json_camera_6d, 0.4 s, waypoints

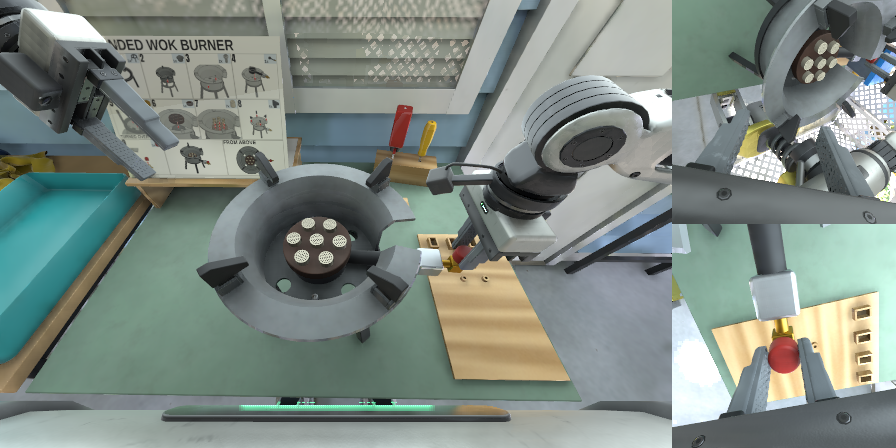R 204 46 354, 0 62 79, 1 -79 62, 27. L -225 -84 273, 59 71 38, 78 -39 -49, 62. Base. Head 0 52. Camera 497, 0 -62 -79
{"right": {"position": [0.204, 0.046, 0.354], "rotation": [-1.000, -0.008, 0.011, 0.013, -0.787, 0.617], "gripper": 0.027}, "left": {"position": [-0.225, -0.084, 0.273], "rotation": [0.206, -0.583, 0.786, 0.780, -0.387, -0.492], "gripper": 0.062}, "base": [0.000, 0.000, 0.000], "head": [0.000, 0.908]}

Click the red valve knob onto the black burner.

{"right": {"position": [0.204, 0.052, 0.362], "rotation": [-1.000, -0.007, 0.011, 0.012, -0.789, 0.614], "gripper": 0.000}, "left": {"position": [-0.225, -0.084, 0.273], "rotation": [0.206, -0.583, 0.786, 0.780, -0.387, -0.492], "gripper": 0.062}, "base": [0.000, 0.000, 0.000], "head": [0.002, 0.906]}
